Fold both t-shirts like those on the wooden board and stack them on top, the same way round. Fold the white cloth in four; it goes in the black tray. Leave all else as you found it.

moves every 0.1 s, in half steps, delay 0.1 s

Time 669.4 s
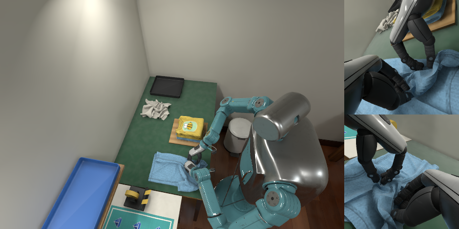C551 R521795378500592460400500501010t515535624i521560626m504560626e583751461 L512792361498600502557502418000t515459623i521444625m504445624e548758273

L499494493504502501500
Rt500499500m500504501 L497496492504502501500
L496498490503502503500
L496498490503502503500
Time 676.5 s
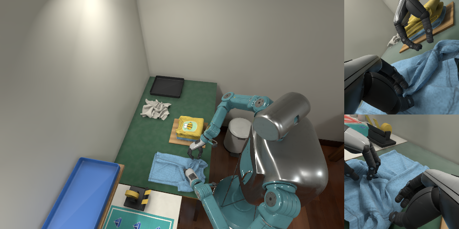C551 R522789385500591460400500501021t515529624i521565625m504565625e585746467 L510794355486596524548528417020t515471624i521436625m504435625e558757257

hold
hold
hold
R499492501503496500500 L500492500499500499500
R499482501507490501500m500501500 L499482499494500497500i500499500
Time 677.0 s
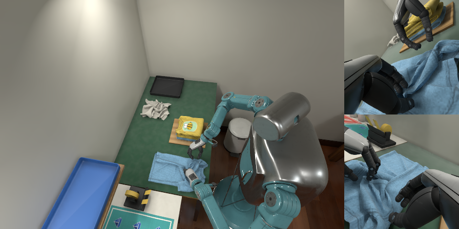C551 R522788385500592460400500501023t515528624i521566625m504565625e585745467 L510794354486596524548528417022t515472624i521435625m504434625e558757257

R496474501514482503500 L494470497491502494500
R493470501518478501500 L494464497490502493500t500501500m500499500
R490468501518476501500 L493464496489500494500
R490470501518476501500t500499500 L493466493489500494500
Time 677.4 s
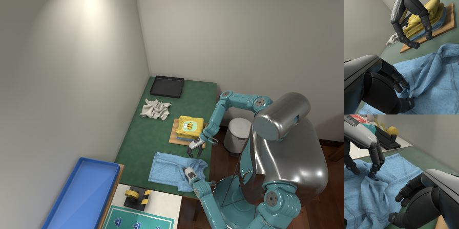C551 R521784385503595468401499490023t515528624i521566625m504566625e581742468 L510788354490598519548521415023t515472624i521434625m504434625e554754258

R487474501516476504500 L491470492489502494500
R486478503514474506500 L490474490491502494500
R484480504511472506500e477466506 L490476487493502496500
R482480504510472504500e479466504 L489478483494504497500
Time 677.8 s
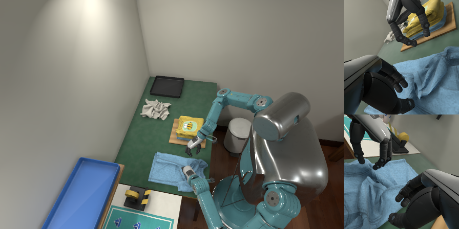C551 R519778386505598480404499472024t515527624i521566625m504566625e575736468 L508782352494599512548513413024t515473624i521434625m504434625e548751259

R477480506509472506500 L486478480494504497500
R475482506509470506500 L484480476494504497500
R472482506509472506500 L483482475493504496500
R469482506507472504500 L483482472493504496500
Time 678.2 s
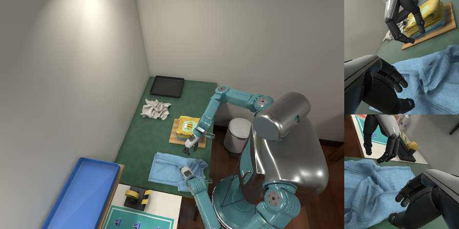C551 R514774388504599488412498452024t515527624i521566625m504566625e571730468 L506777348496600507546509412024t515473624i521434625m504434625e545747257

R466486509509472506500 L480484469494504497500
R465488507509472506500 L480486466494504497500
R466492506509474506500 L480490466494504497500
R468494507507476504500 L480492469494504497500
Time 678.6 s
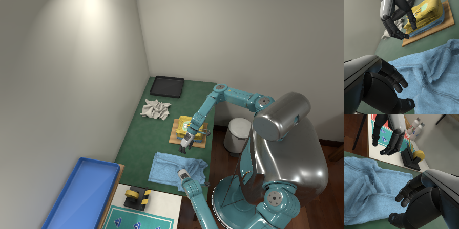C551 R508771389502600495424498435024t515527624i521566625m504566625e567725467 L502774341499600503543503410024t515473624i521434625m504434625e543742255

R473494507506482503500 L486494477
R482496504503486503500 L490498482499502499500
R490498501 L496500490
R496500501501498501500
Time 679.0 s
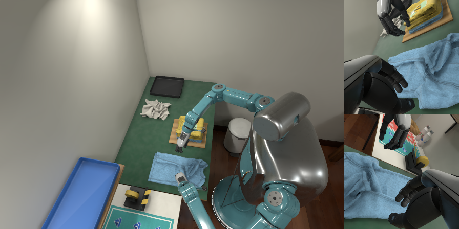C551 R502770391500600499434499425024t515527624i521566625m504566625e564723465 L499773336500600501541500409024t515473624i521434625m504434625e543739252

R500500500 L500500500
hold
hold
R496500510500504500500 L507500516497496500500
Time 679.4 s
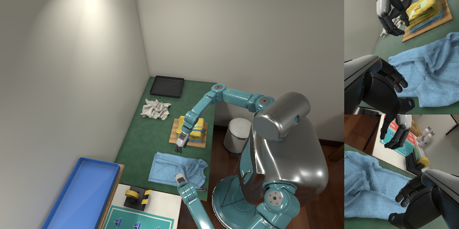C551 R501770391500600500435500424024t515527624i521566625m504566625e563723465 L499773335500600501541500409024t515473624i521434625m504434625e543739252

R492500520500510500500t500501500 L516500535497494500500t500499500i500499500
R486500531500516500500t500504499i500499500m500499500 L526498554500490500500i500501500m500501500
R482500538500518500500t500501500 L530500563500488500500
R480500543500520500500t500502500 L533500569500488500500t500496499m500502499
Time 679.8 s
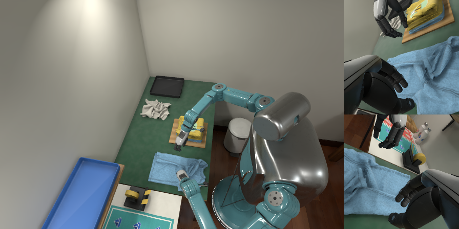C551 R500770394500600500430500428023t515528624i521566625m504566625e564723466 L502773341500600500545499411023t515472624i521434625m504434625e541741257

R480500543500520500500t500505499i500497499m500498499 L533500572501486501500t500499500m500501500
R480500543500520500500t500500501i500501500m499500500 L533500572501486501500t500497500i500501500m500501500
R480500543500520500500t500503499i500498500m500499500 L534500571500486500500t500500501
R480500543501520499500t500499501i500502501m500501501 L534500571500488500500t500497500i500502500m500501500
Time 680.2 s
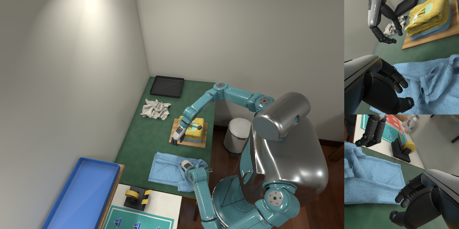C551 R496770403500600500421500439018t515532624i521564624m504565625e567723468 L508773356500600500554500416020t515470624i521435625m504435625e538747269

R480500543501520499500t500498500i500500501m500500501 L533500569500488500500t500501500i500501500
R482498538500518500500 L529500565500488500500
R486498534500516500500m500499500e506490508 L527500558500488500500t500501500
R487498527500512500500 L523500545499492501500
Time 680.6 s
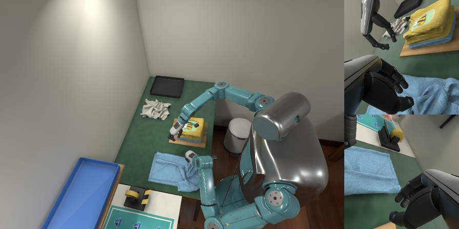C551 R492770412501600500413500451020t515530624i521565626m504565626e568722470 L515773370500600500561500421018t515470624i521437625m504436625e537750284

R490500518501508501500 L516500532499494501500
R496502510500506500500 L509500517
hold
hold
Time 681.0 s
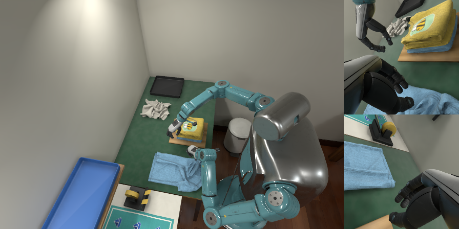C551 R490770416500600500410500457021t515529624i521565626m504564626e569721470 L518773378500600499565499424018t515470624i521437625m504436625e537752292

hold
R500500500 B502500504
B505499515
B510498531
B515497546
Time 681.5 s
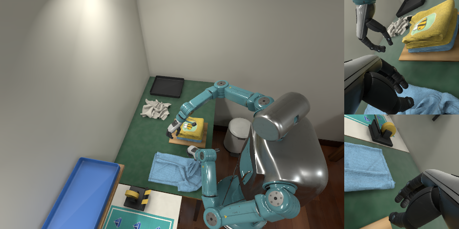C551 R488770414500600500410500456021t515529624i521565626m504564626e566721470 L517773376500600499566499425018t515470624i521437625m504436625e537752291

B519496557
B522496565
B523496568
B522496567
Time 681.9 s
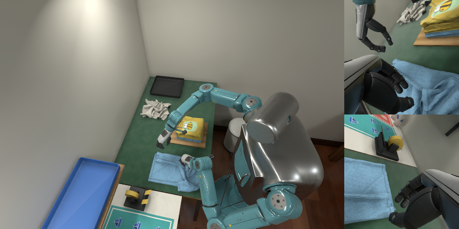C551 R471770393501600500419500441021t515529624i521565626m504564626e539721462 L507773361500600499578499437018t515470624i521437625m504436625e541752280

B520497562
B517497553
L500500500 B513498540
B508499524
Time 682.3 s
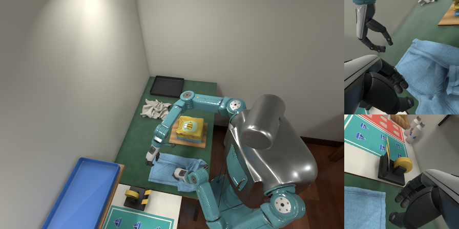C551 R457770367501600500431501427021t515529624i521565626m504564626e511721447 L498773342500600499588499453018t515470624i521437625m504436625e547752269

B503499509
hold
hold
hold
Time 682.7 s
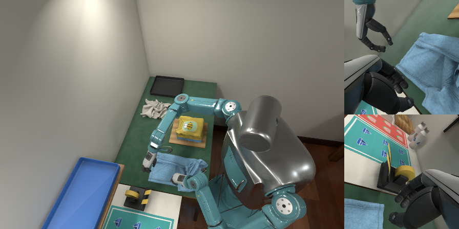C551 R454770360501600500435500424021t515529624i521565626m504564626e505721442 L496773337500600499590499457018t515470624i521437625m504436625e548752266

hold
hold
R500502500
R499508496500498500500 L500506500
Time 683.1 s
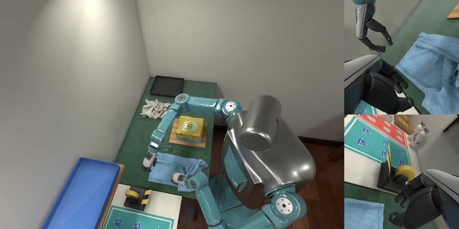C551 R455770361501600500435500424021t515529624i521565626m504564626e505721443 L496773337500600499590499457018t515470624i521437625m504436625e548752266

R496518490 L503514500
R494530486500496500500 L506522500500498500500
R493536482500494500500 L506528500
R493540482500494500500 L504532501
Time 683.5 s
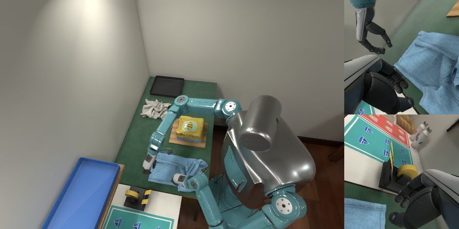C551 R454774358501600500436501423021t515529624i521565626m504564626e504723441 L497776337500600499591499458018t515470624i521437625m504436625e550753266

R493540484500494500500m500501500 L503534500501498501500
R494542489499494501500 L504536499
R496542490500494503500 L503536500
R496544490501496501500 L504536501
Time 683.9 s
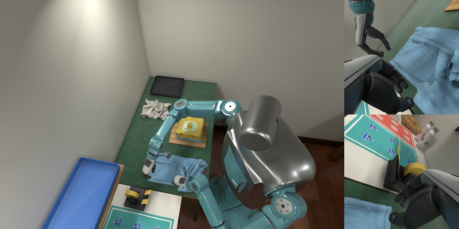C551 R452783355500600500440500420021t515529624i521565626m504565626e504726436 L498783337500600500591500459018t515470624i521437625m504436625e553756266

R496542490501496499500 L503538500
R499538493501496499500 L503538500
R499534496 L503534500
R499528496500498500500 L501528501
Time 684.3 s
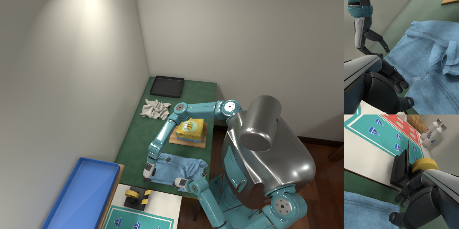C551 R452791354501600501442501418021t515529624i521565626m504565626e504730433 L498791338500600500591500458018t515470624i521437625m504436625e556758266

R499522499 L500520500
R500512500500498500500 L500510500
hold
hold
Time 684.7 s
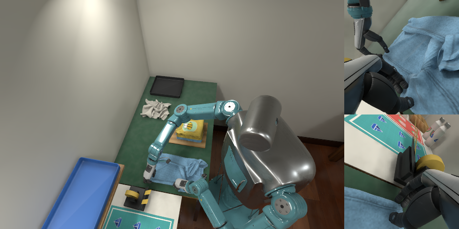C551 R452795353501600501444501417021t515529624i521565626m504565626e504732431 L498795338500600500591500458018t515470624i521437625m504436625e558759266

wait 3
R500502500 L500502500
L500504500
R500504500 L500506500
L500506500
R500502500
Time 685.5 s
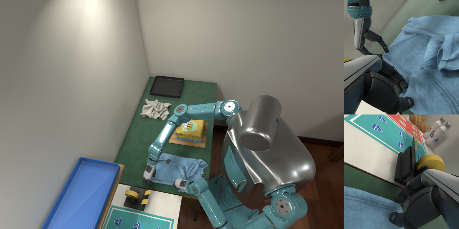C551 R452796353501600501444501417021t515529624i521565626m504565626e504732431 L498795338500600500591500458018t515470624i521437625m504436625e558760266

R500502500 L500504500
L500504500
R500504500 L500504500
hold
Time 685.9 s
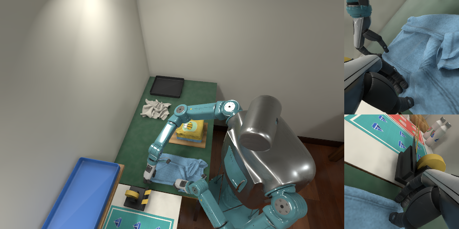C551 R452796353501600501444501417021t515529624i521565626m504565626e504733431 L498796338500600500591500459018t515470624i521437625m504436625e559760266

L500502500
R500502500 L500502500
hold
L500502500
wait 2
Rt500502500i500498500m500498500 Lt500498500i501502500m500502500
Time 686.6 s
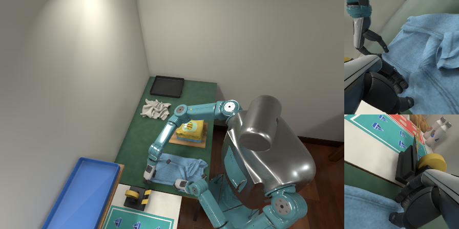C551 R452797353501600501444501417021t515529624i521565626m504565625e504733431 L498797338500600500591500458018t515470624i521437625m504436625e559760266

R500502500t501505499i500496499m500498499 L500502500t500496499i500501500m500501500
R500504500t501510498i500492498m500496499 Lt501490497i500505499m500503499
Rt501512497i500491498m500496499 L500504500t501485495i499509497m500505498
Rt500508498i500495498 Lt501488496
R500504500t500502500i500498500 Lt501494498i500505498m500502499
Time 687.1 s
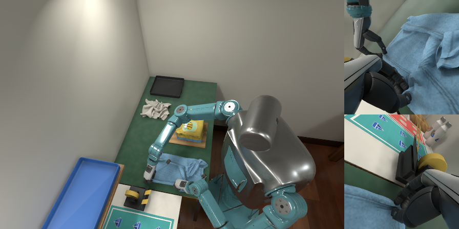C551 R452797353501600501444501417005t516539622i521556624m504561624e504733431 L498797338500600500591500459002t516459621i521443624m504440624e559760266

Rt500498501i500501500 L500502500t500498500i500502500
Rt500496501i500502501 Lt500499500i500501500
Rm500500501 L500504500t500500501m500500501
Rt499496501i500502501 Lt500501501i500500501
R500504500 Lt500503501i500499501m500499501
Rt499497501 Lt500503501m500499501
hold
Rt500498501i500502501m500501501 Lt500502501
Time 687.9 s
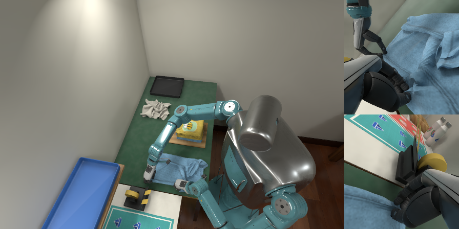C551 R451797353501600501444501417008t515535623i521558625m504560624e504733430 L498797338499600500591501458004t515461623i521443624m504441624e559760266

Rt500499501i500501501m500499501 Lt500503502i501499501m500501501
Rt500502499i500499499 Lt500499500i501500500
Rt501509498i500493498m500497500 Lt501492498i500504499m500502499
Rt501512496i499491497m500496498 Lt501489496i499506498m500504498
Rt501511497 L503504500i499507498
Rt501509497i499494498m500497499 Lt501490496
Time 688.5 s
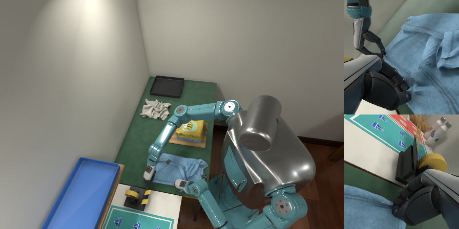C551 R451797353501600501444501417000t516541622i521554624m504557624e504733430 L498797338499600500591501458000t516459623i521444624m504443624e559760266

Ri500494498 Li500508497
Rt501509497i500493498m500498500 Lt501490496m500503499
hold
R501504501
Rt501510496i500492497m500498499
L500506500
hold
Rm500499500 L501504499
hold
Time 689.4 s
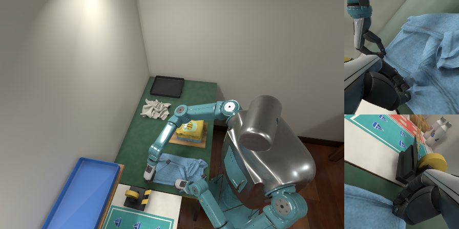C551 R451797353501600501444501417000t516542622i522554624m504554623e504733430 L498797338499600500591501459000t516458623i521444624m504444624e559760266

hold
R501502501 L503498494
R500498500 L503492489500502497500
R499492501 L503484483501504499500
R499488501 L503478480500506500500
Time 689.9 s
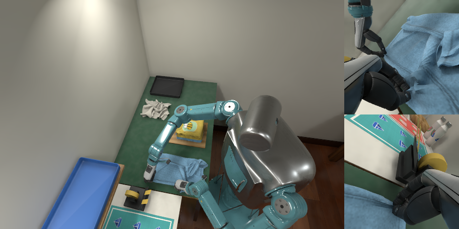C551 R452797353501600501444502417000t516542622i522554624m504553623e504733431 L499796336500600500591500458000t516458623i521444624m504444624e559760265

R499486501 L504476482500506500500
R500486500m500499500 L506476486500504500500
R500486500499500501500 L506476489499504499500
R500486500 L504476493499506499500
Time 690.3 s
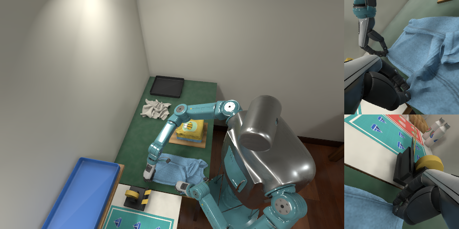C551 R451794353501600501444501417000t516542622i522554624m504553623e504732431 L500791333500600500589500454000t516458622i521444624m504444624e559758261

R499488501499500501500 L506478497501508499500
R500490503497500503500 L507480499501510499500
R501490504 L506480500500512500500
R501490507496500501500 L506480503500512500500
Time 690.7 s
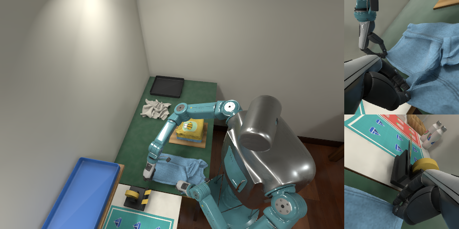C551 R451792354499600499444499417000t516542622i522554624m504553623e504731433 L501786332501600500586499449000t516458622i521444624m504445624e558756259

R500490508496500501500 L507482507500512500500
R501492507496500501500 L507482510500510500500
R501490507497500503500 L507482510500510500500
R501492507497500503500 L506484511500510500500
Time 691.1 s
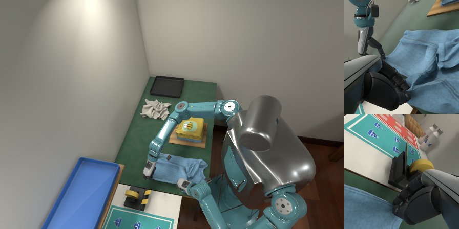C551 R452789355498600497444496418000t516542622i522554624m504553623e505731436 L503783334500600500582500442000t516458622i521444624m504445624e556754258

R501494507497500503500 L504488510500508500500
R500496506 L503492508500506500500
hold
L501500501
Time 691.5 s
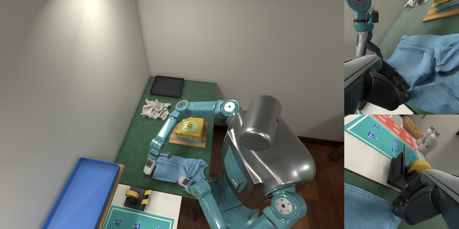C551 R452788356496600495444494418000t516542622i522554624m504553623e506731438 L503780335500600500578500438000t516458622i521444624m504445624e555753258

R500500500
hold
L500500500
hold
hold
L501500499
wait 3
R500498503497500500500 L500496506500504500500
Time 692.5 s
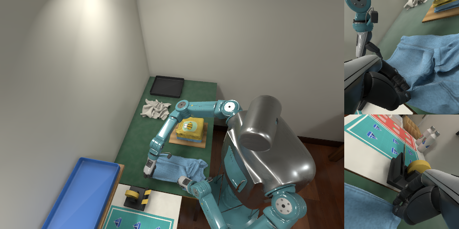C551 R452788356496600495444494418000t516542622i522554624m504553623e506730438 L504780335500600500578500438000t516458622i521444624m504445624e555753258

R501496504496500501500 L501492513499508499500
R503496508494498503500 L503490520499510499500
R503494511496498504500 L507488524499514499500
R503494511496496504500 L507488527499516499500
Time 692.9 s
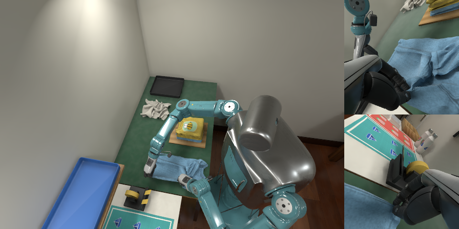C551 R452787357495600492444491417000t516542622i522554624m504553623e507731440 L504779338501600499575499433000t516458622i521444624m504445624e553752260

R503494511494496503500 L506488528497516497500
R501496513493498504500 L506490528497516497500
R501496513493498504500 L506492528499516499500
R501496513494496503500 L506494528499514499500
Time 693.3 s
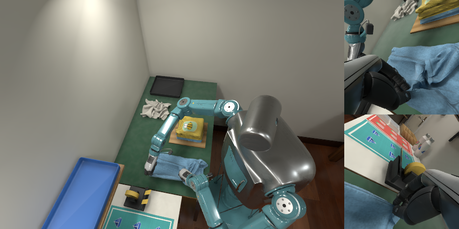C551 R452786360492599488446486417000t516542622i522554624m504553623e509730443 L505776344502600497566496425000t516458622i521444624m504445624e549750264

R504496513494496503500 L506496528497514497500
R503496514494498503500 L506496531497516497500
R504498516494498503500 L506496531499516499500
R503498514494496503500 L506496531499514499500
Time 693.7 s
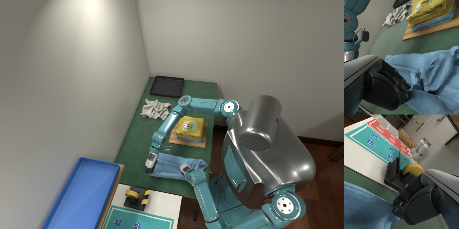C551 R453785362490598484449481416000t516542622i522554624m504553623e511730447 L507775350504600495557494418000t516458622i521444624m504445624e545749268

R503500517494496503500 L507500532499514499500
R503504520494496503500 L507504535496516499500
R504508521494496503500 L509510537496516499500
R506508523493496504500 L509512537497516497500
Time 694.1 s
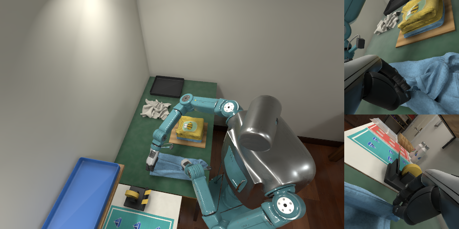C551 R453786366489597479452477416000t516542622i522554624m504553623e513730451 L508776357504600493548492413000t515458622i521444624m504445624e542748274

R507510521493496504500 L507516535499514499500
R507512521493498504500 L507518535497512500500
R504514521493500504500 L507522532496512499500
R504518521494500503500 L507526530496512499500e493494527
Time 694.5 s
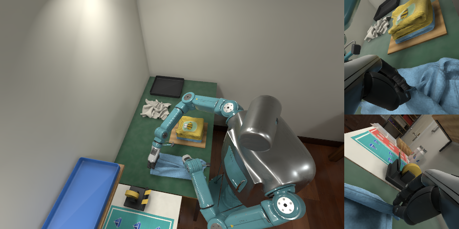C551 R455788370486596474454471416000t516542622i522554624m504553623e517730454 L510779364504599490539489409000t515458622i521444624m504445624e540747281

R504522518494500503500 L506528525496510499500e489488520
R503522514494500503500 L504528521e486484511
R503520511 L503526517e486484506
R503516508499500501500 L503522511e490486501
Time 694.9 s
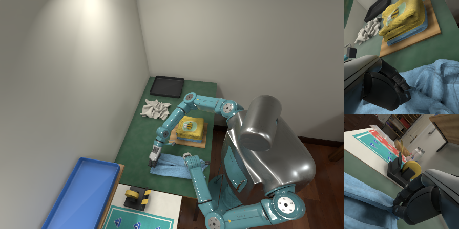C551 R455792374484594470455466417000t516542622i522554624m504553623e520732456 L511785369505599487534486407000t515458622i521444624m504445624e538745285

R501512504499500501500 L501516507e494490500
L500508503
R500502500
hold
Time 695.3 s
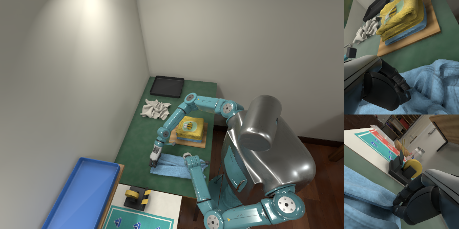C551 R456794374484594470455465418000t516542622i522554624m504553623e521734456 L511788371505599487534486407000t515458622i521444624m504445624e536743286

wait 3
L503506503499502499500e496496501
L503512506e494492503
L501514507e494490503
L500512506e494490500
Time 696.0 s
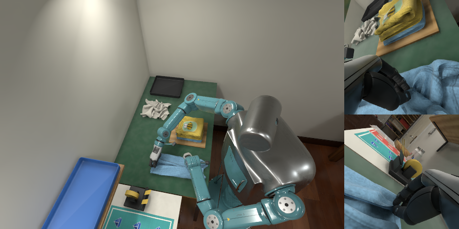C551 R456794374484594470455466418000t516542622i522554624m504553623e521734456 L511789371505599487533486407000t515458622i521444624m504445624e536742286

hold
hold
hold
hold
R501500504 L501500504
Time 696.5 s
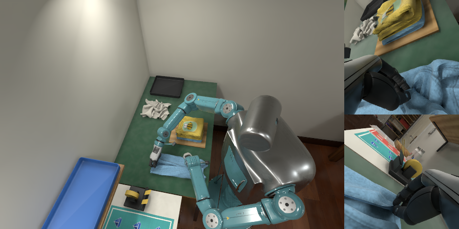C551 R456794374484594470455466418000t516542622i522554624m504553623e521734456 L512791372505599487533486407000t515458622i521444624m504445624e535741286

R501500507t501505498i499495498m500501500 L501500507t501495498i500505498m500501500
R501498510t500496501i499503500m500506501 L501498507t500504501i500499500m500496501
R501496510t500492502i499505501m500507502 L501498507t500509502i500496501m500495501
R501498510t500486502i500511501m500511502 L501498507t500514502i500491501m500491501
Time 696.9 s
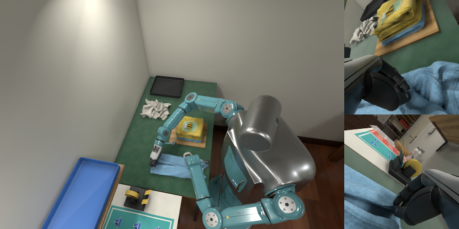C551 R456794376484594470455465418000t515541623i521555624m504556624e522734457 L512790373505599487533486407001t515460623i521444624m504443624e535741287

R501498510t500492502i500506501m500504501 L501498507t500508501i500495501m500497501
R501498510t500493500i500506500m500505500 L501498507t500507500i500494500m500495500
R503498508t500497500m500503500 L501496507t500503500i500497500
Lt500502500
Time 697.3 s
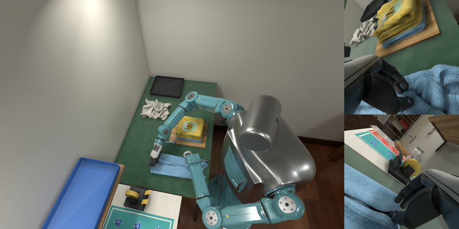C551 R456793378484594470455465418018t515530624i521564625m504563625e523733459 L512790375505599487533486407019t515471624i521436625m504436625e535741289

hold
hold
R499490501503500500500 L500492500503500500500
R499480501506500497500e487474504 L499480499504500501500
